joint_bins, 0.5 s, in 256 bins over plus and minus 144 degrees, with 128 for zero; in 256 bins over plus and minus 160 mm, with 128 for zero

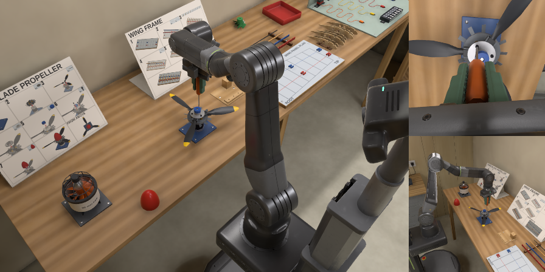R joints 9 25 75 0 79 -109, 529 -143 202, 0 0 -100, -99 -16 0, 20. Torso joints 412. Base. Camera -211 548 1068, 48 -47 -75, -70 -72 0

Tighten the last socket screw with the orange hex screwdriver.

128 128 129 128 127 105 0 128 128 128 128
